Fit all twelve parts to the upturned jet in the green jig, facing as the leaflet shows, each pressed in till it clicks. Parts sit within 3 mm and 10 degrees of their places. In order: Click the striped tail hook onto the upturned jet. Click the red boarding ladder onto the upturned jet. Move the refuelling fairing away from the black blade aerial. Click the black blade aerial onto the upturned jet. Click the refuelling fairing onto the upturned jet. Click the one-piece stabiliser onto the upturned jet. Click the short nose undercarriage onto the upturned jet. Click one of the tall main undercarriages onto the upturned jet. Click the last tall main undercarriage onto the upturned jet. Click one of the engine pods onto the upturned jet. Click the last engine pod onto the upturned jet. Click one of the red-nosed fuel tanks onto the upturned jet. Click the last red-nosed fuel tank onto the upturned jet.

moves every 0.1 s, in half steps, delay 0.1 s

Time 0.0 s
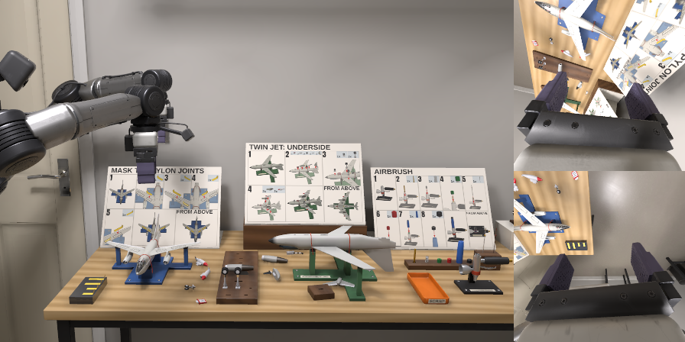C512 R436570542500600500518500402094e387539478 L423562643500600500482500598094e346532668

hold
L483500495
L457500485
L435500477
L420500472e443484531
L435500477e455486520
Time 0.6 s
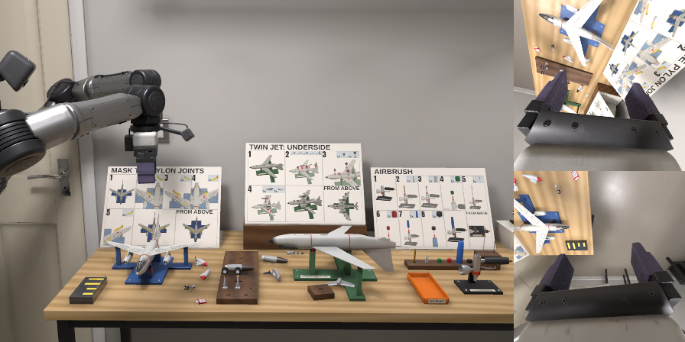C512 R436570542500600500518500402094e387539478 L410562638500600500482500598094e337530674

L470498489
hold
hold
hold
R500498500
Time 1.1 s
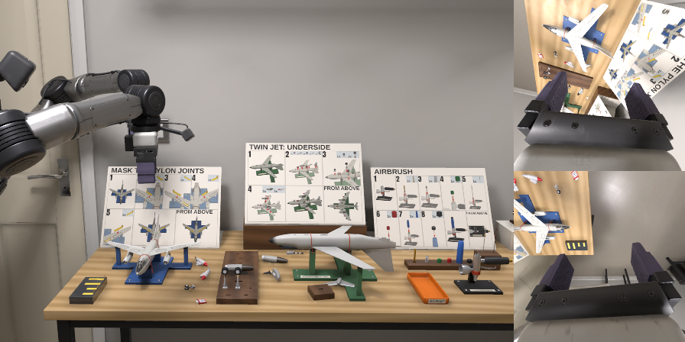C512 R436570542500600500518500402094e387539478 L406562637500600500482500598094e335529675

R500492500e500492500 L500492500e500492500
R500484500e500482500 L500484500e500482500
R500476500e500474500 L500474500e500474502
R500468500e500468500 L500468500e500468502
R500460500e500462500 L500462500e500462500
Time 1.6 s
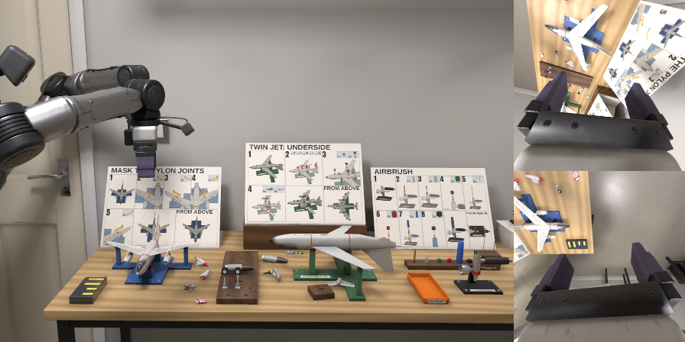C512 R436565542500600500518500402094e387535478 L406558637500600500482500598094e335526675

R500454500e500458502 L500456500e500458498
R500448500e498456502 L500448500e499456496
R500454500e500458502 L500452500e500458498
R500460500e500460500 L500460500e500460500
R500464500e500460500 L500464500e500462502
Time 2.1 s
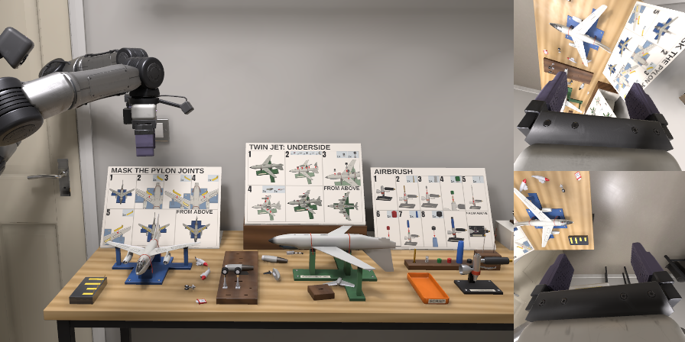C512 R436553542500600500518500402094e387524479 L406545637500600500482500598094e335514674

R500460500e500460500 L500460500e500460500
R500458500e500460500 L500458500e500460500
R500460500e500460500 L500460500e500460500
R500460500e500460500 L500460500e500460500
R500460500e500460500 L500460500e500460500
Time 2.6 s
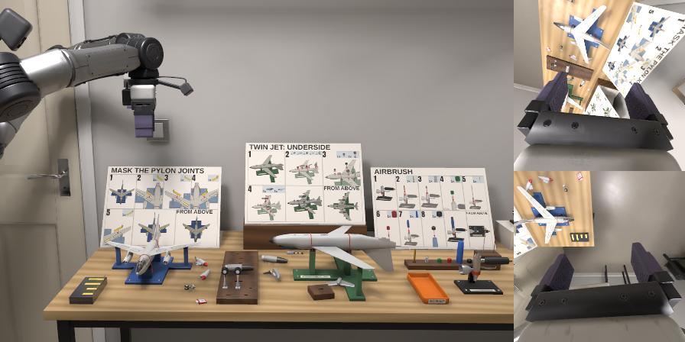C512 R436541542500600500518500402094e387511479 L406533637500600500482500598094e335501674

R500462500e500460500 L500462500e500460500
R500462500e500460500 L500464500e500460500
R500458500e500460500 L500458500e500460500
R500458500e500460500 L500458500e500460500
R500462500e500460500 L500460500e500460500
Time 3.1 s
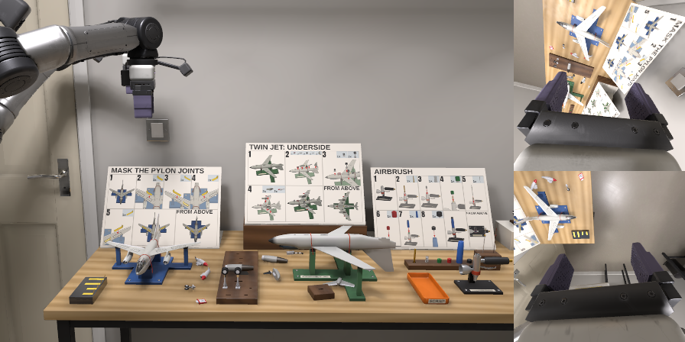C512 R436531542500600500518500402094e387502479 L406523637500600500482500598094e335493674

R500462500e500460500 L500462500e500460500
R500458500e500460500 L500458500e500460500
R500460500e500460500 L500460500e500460500
R500462500e500462500 L500462500e500460500
R500460500e500462500 L500462500e500460500
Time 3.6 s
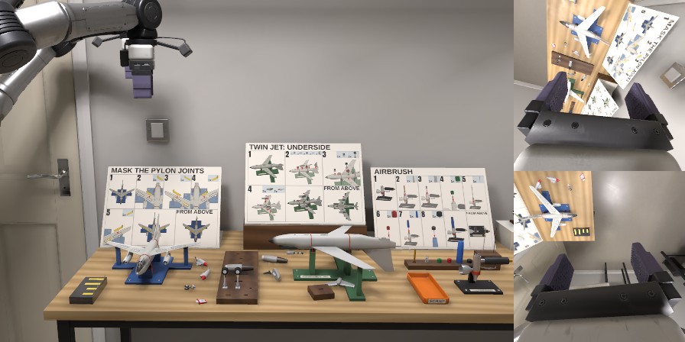C512 R436520542500600500518500402094e387491479 L406512637500600500482500598094e335482674

R500462500e500462500 L500462500e500460502
R500462500e500460500 L500462500e500460502
R500460500e500458500 L500458500e500460500
R500458500e500458500 L500458500e500460500
R500460500e500460500 L500460500e500460500
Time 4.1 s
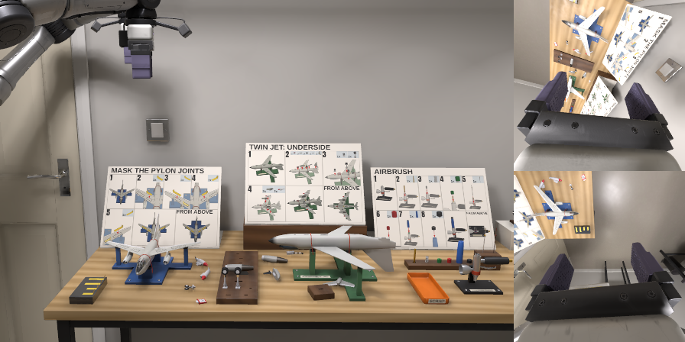C512 R436509542500600500518500402094e387480479 L406501637500600500482500598094e335471674

R500462500e500460500 L500462500e500460500
R500462500e500460500 L500462500e500460500
R500460500e500460500 L500460500e500460500
R500460500e500460500 L500460500e500460500
R500466500e502462498 L500466500e500462502
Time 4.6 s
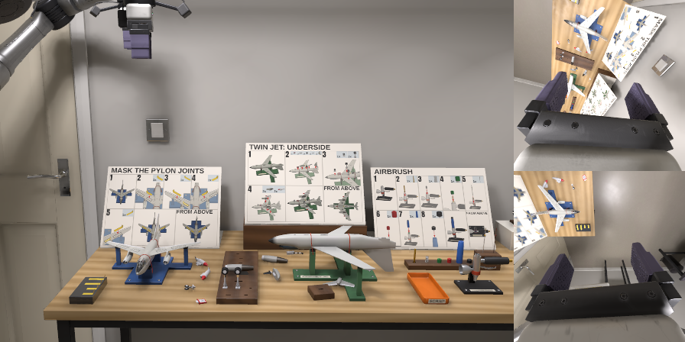C512 R436498542500600500518500402094e387469479 L406491637500600500482500598094e335460674

R500474500e501466496 L500474500e501464504
R500482500e502476498 L500482500e500474502
R500490500 L500490500e500488500
hold
hold
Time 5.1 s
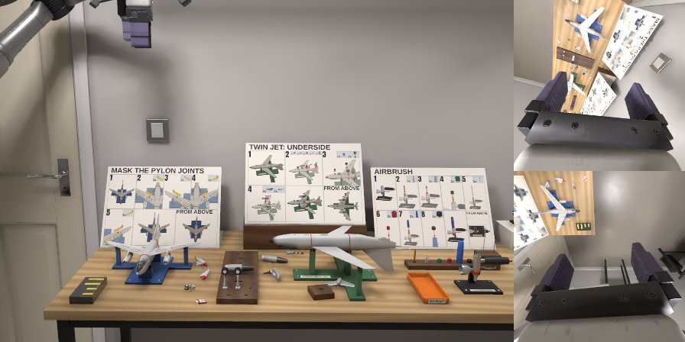C512 R436493542500600500518500402094e387462478 L406486637500600500482500598094e335452675

B501500501
R500498500 B505499502
B510498505
B517497508
B523496511
B529494514
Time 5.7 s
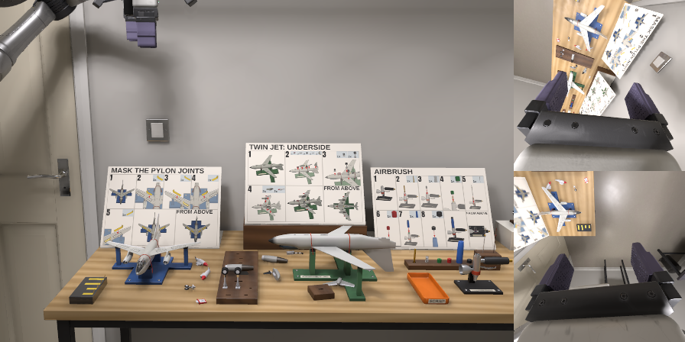C512 R440493544500600500519500402094e393462480 L409486639500600500481500598094e337452676

B534493517
B539492519
B544490522
B548488524
B552486526
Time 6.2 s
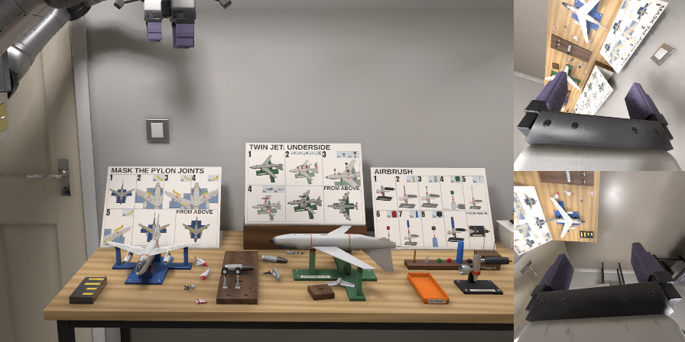C512 R460493554500600500526500403094e417462486 L423486646500600500474500597094e349452678

B556484527
B560482529
B562480531
B564478532
B565475533
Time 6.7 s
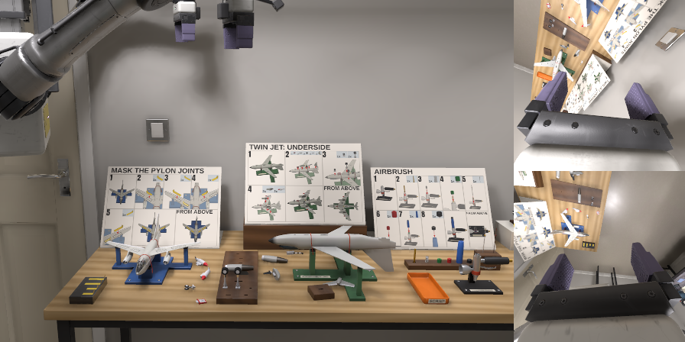C512 R493493569500600500536500407094e457462497 L446485657500600500464500593094e369452681

B567473534
B567471534
L500498502 B566468534
B565467534
B564467534
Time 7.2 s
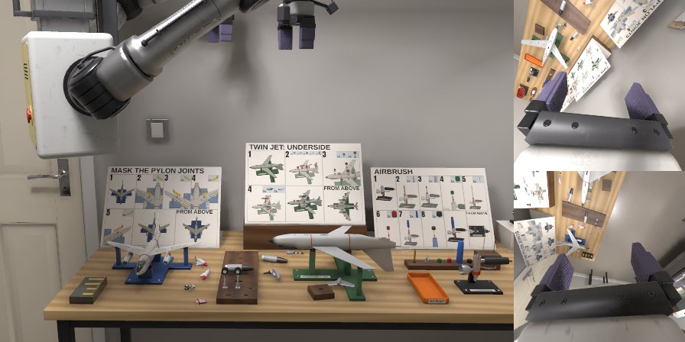C512 R529493587500600500547500412094e503462512 L472486668500600500452500588094e392452682

B562465533
B560464532
B557464532
B553464531
B549465529
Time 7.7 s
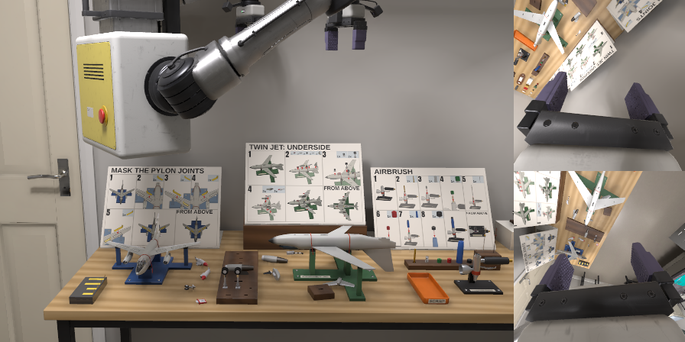C512 R566493607500600500559500419094e554462529 L498485679500600500441500581094e419452682

B545467526
B541468524
B536470523
B532473521
B528476518
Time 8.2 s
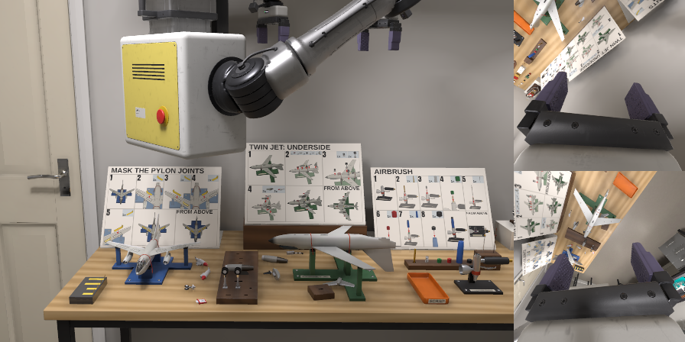C512 R590493619500600500566500425094e584462540 L515485685500600500433500575094e436452680

B524479515
B519483512
B514486510
B510490507
B506495504
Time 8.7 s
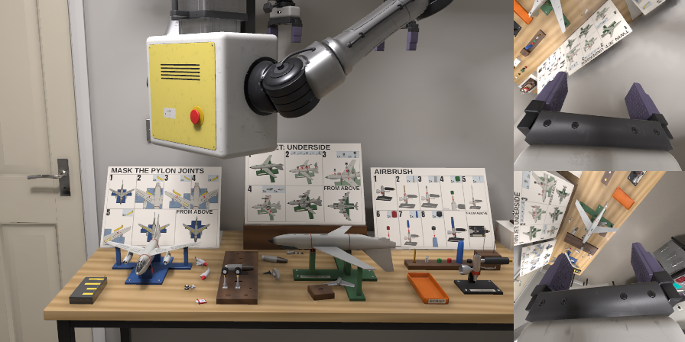C512 R601493626500600500570500428094e596462545 L523485687500600500430500571094e443452679

hold
hold
hold
hold
R482522493498496500460 L497518492500506500460
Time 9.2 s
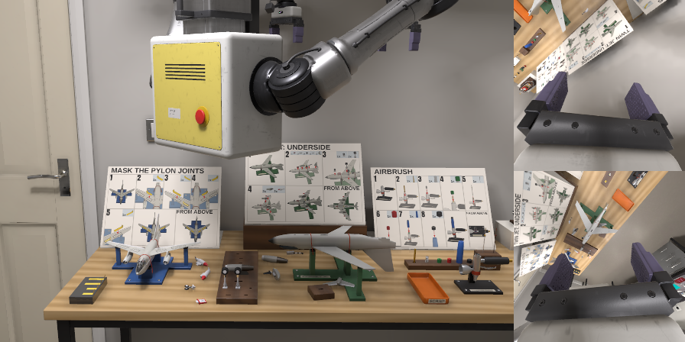C512 R602493627500600500570500429094e598462546 L524485688500600500430500571094e444452679

R463546486498494500460 L495538483502514502460
R445566479496492501460 L491558475503520504460
R435576477496488501500e513514483 L488568470503526504500e488516514
R428584474494488503460e512514490 L488576466501528504460e490518514
R428586472494488503460e511516496 L487580464501528506460e495520515
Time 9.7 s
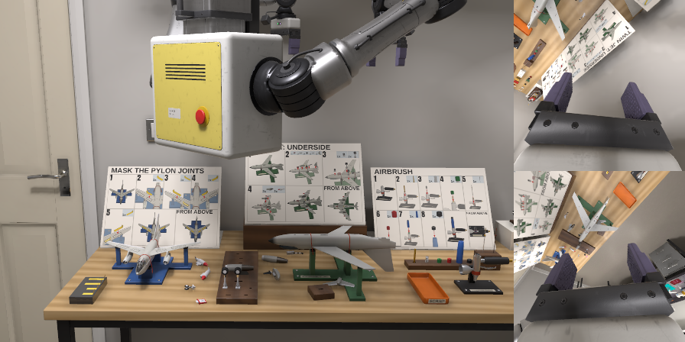C512 R591506623500600498575498434078e601465543 L522497683498600502441497580075e441455681

R430586474494488503460e511518504 L487582464503530506460e501520516
R430586474494488503466e508520513 L487580464503530506500e503520516
R428586474494488503500e506520519 L488580466501528506500e509522515
R428586474494488503500e505522528 L488580466499528506500e513522514
R430584474496488503500e504522534 L487580464501530504500e517522515
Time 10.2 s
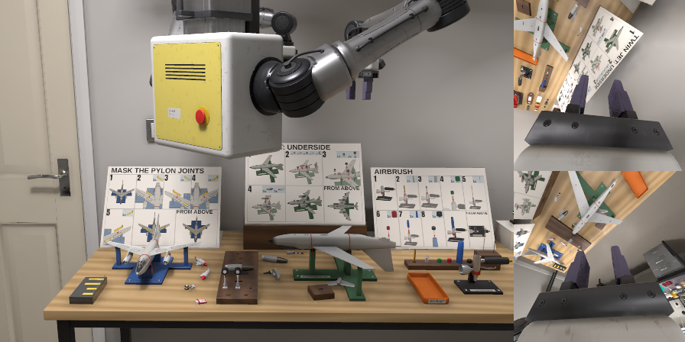C512 R572530615499600492582497443033e604470545 L519519673494600505465493593030e442461685

R430584474496488503500e502524542 L487580464501530504500e523522514
R428586474494488503500e497526551 L487580464501530506500e529522513
R428586474494488503500e492530558 L487580464501528506500e535524512
R430584474494488503500e489534563 L487580464499528506500e539526511
R430584474494488503500e486538570 L487580464499530506500e543528511
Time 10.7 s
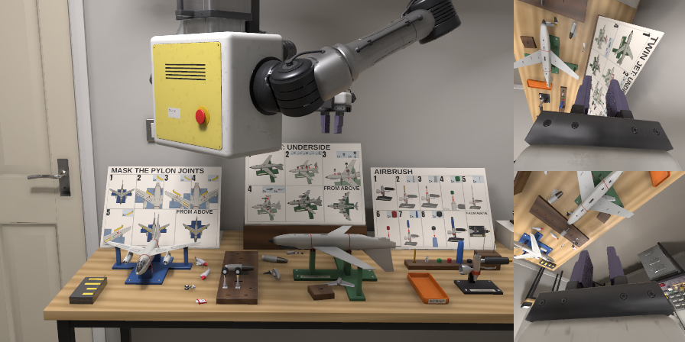C512 R552554608498599488588496453026e603476558 L515541663491599509492491599026e449467689

R428586474496488503500e481544575 L487580464499530506500e548530508
R428586474496488503500e475552578 L487582464499528506500e554532507
R428584474494488503500e469558579 L488582466499528508500e552550515
R428584474495488505500e463564578 L488580466499528508500e552566517
R428586472497488505500 L487580464499530506500e553564511
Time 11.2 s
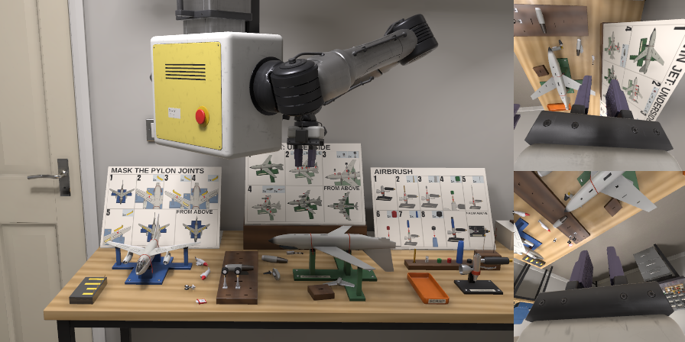C512 R531579601497598482593496465026e595493583 L512566653486598511523492597026e465481693

R430584474496488503500 L487580464499530506500
R430584474496488503500 L487580464499528508500e554570505
R430584474497488505500 L487580464497528509500e547586504
R428584474495488505500 L487580464497528507500
R431584476494488503500e450608536 L488578466497528507500
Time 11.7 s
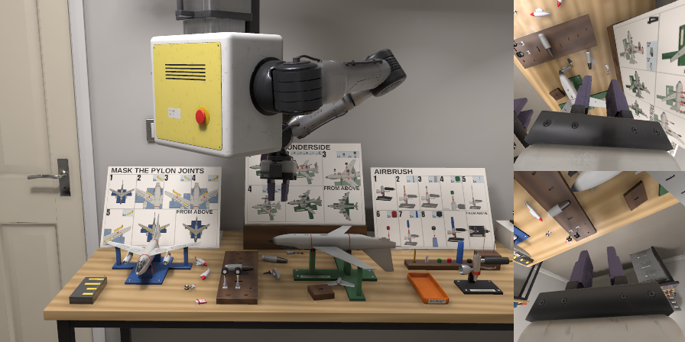C512 R514600594496598478597498474026e584511598 L509586644482597514547496588026e477496693

R435578477496490503500e460618515 L488572468497526507500e535580492
R445566479499492504500e475618494 L491560471499520506500e524578498
R467538488498494502500e488576490 L493534485501512504500e511546496
R489512496 L499510496e504512499
hold
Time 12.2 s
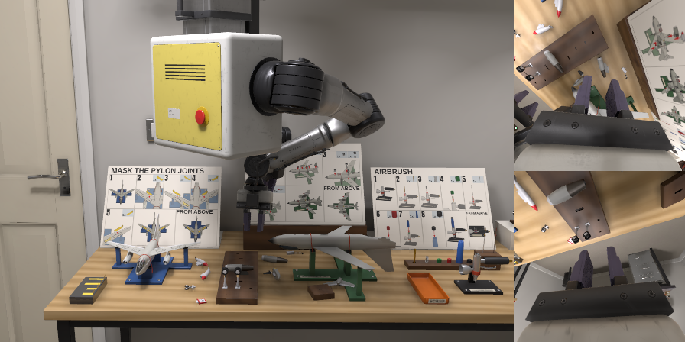C512 R498619588496597474599500483026e574539601 L506602636480597517564500577026e486514691

hold
R502500500500500500540 L500472500
R502498502500500500540 L500442502
R500498502500500500540 L500416502
R500500498500500500540 L500400500
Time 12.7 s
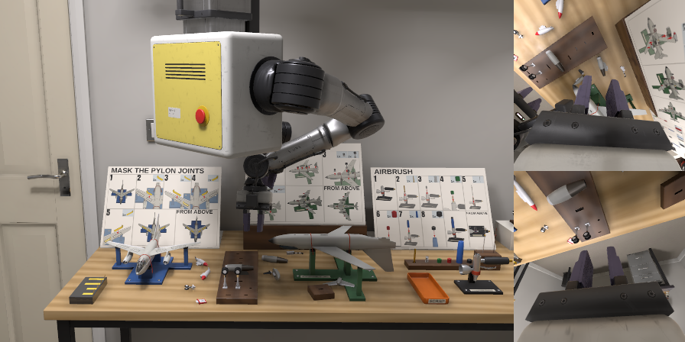C512 R498619589496597474599500483026e574538601 L506596636480597517564500577026e485510692

R500500500500500500540 L500390500e471412499
R500500500500500500535 L500388500e467412496
L500388500e460416495
R503500504 L500388500e458422491
R513500526502500500500 L500388500e454426490
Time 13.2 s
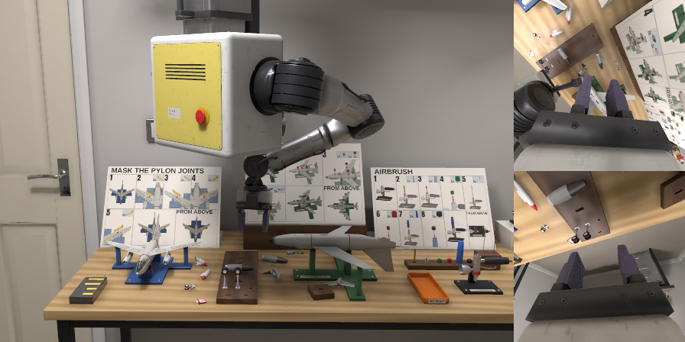C512 R498619589496597474599500483060e574539601 L506567636480597517564499577026e476488691

R527502550506500499500 L500390500e451432488
R542506576508500501500 L500398500e457442487
R552508594510498500500 L500414500e463454488
R557512603512498498500 L500450500e479474494
R555518604512498498500 Le493492497
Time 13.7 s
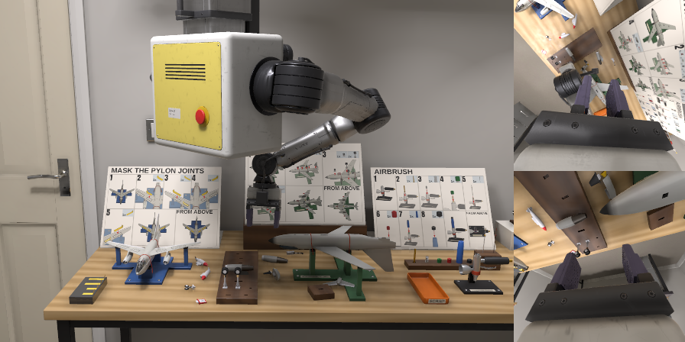C512 R508620607497598481599500484068e579533600 L506538636481597517564499577026e463470688

R555526602512498498500
R555532602512498498500
R552540598512498498500
R549550593512498498500
R546564587512498498500
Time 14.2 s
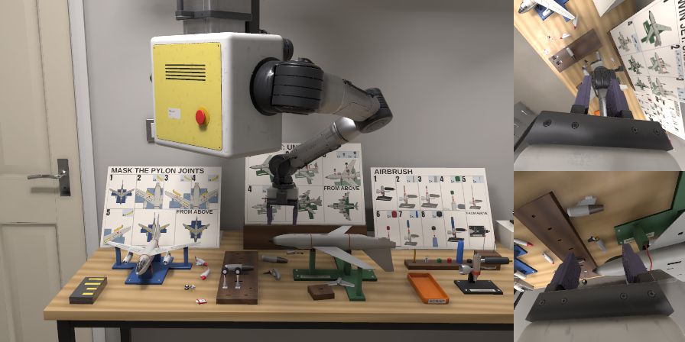C512 R523629635498600491599500486068e577537599 L506537636480596517564500577026e464470688

R543574580512498498500e471566497
R534580563510500498500e468580490
R522576543510500498500e468570490
R510548521 L500500500
hold
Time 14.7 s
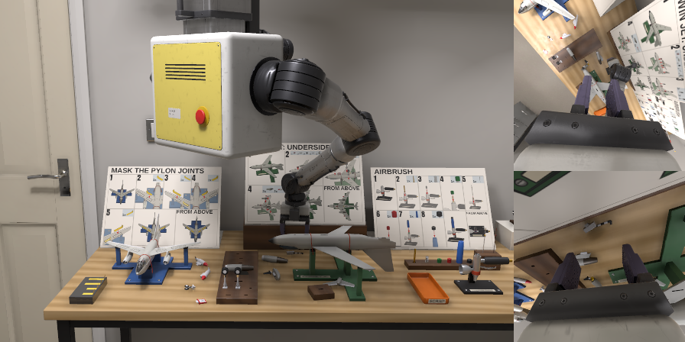C512 R532646651500600499599500487068e571552598 L506537636480596517564500577026e464470688

R500502500
hold
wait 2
R498500500
hold
hold
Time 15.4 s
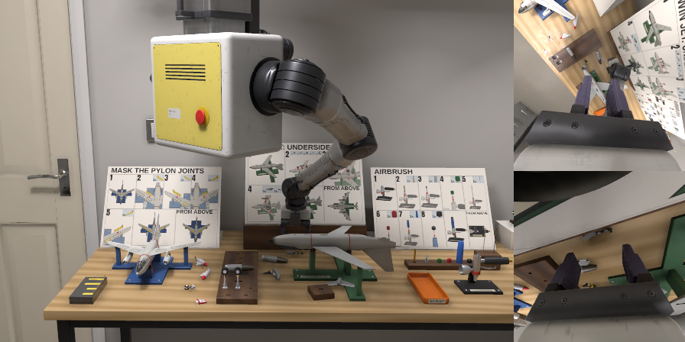C512 R532648652500600500599500487068e570553598 L506537636480597517564500577026e464470688

hold
R498520500502498500500
R498540500e484536489
R498548500502500500500e479548484 L500500500
R502544500e479542485
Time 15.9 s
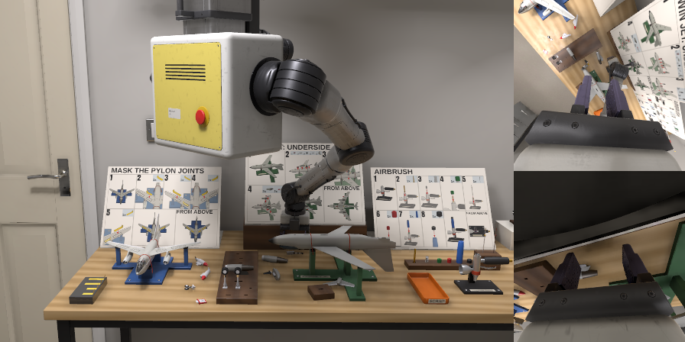C512 R532654652500600501599500488068e568557597 L506537636480597517564500577026e464470688

R500534500
R500524500
R500518500
R500512502
R498506500
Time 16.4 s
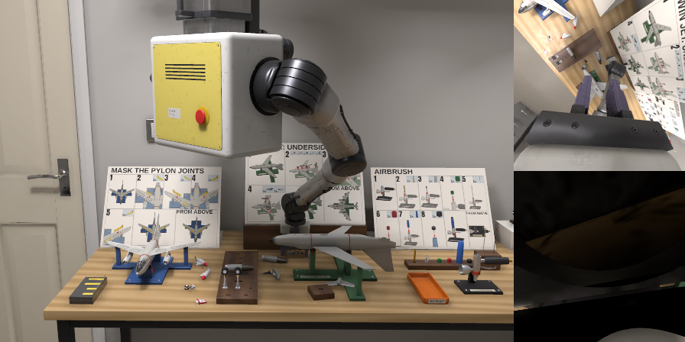C512 R532662652500600501599500488068e562565595 L506537636480597517564500577026e464470688

R500502500
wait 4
R500500500500500500496
hold
R500500500500500500496
hold
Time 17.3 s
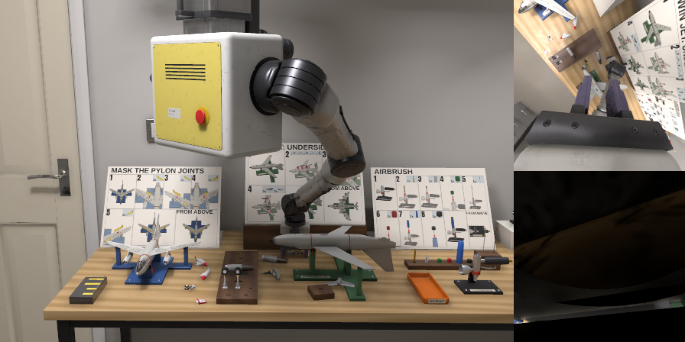C512 R532662652500600501599500488068e562565595 L506537636480597517564500577026e464470688

hold
R500500500500500500496
hold
R500500500500500500496
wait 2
R500500500500500500496
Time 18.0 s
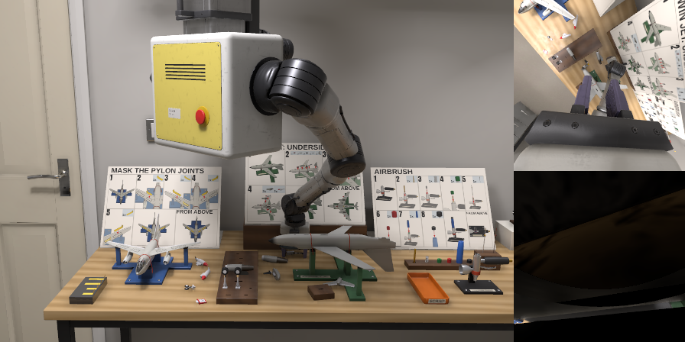C512 R532662652500600501599500488060e562565595 L506537636480597517564500577026e464470688

hold
R500500500500500500496
hold
R500500500500500500496
R500500500500500500505
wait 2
R500476500
R500450500500504500500
R502432502500522500500
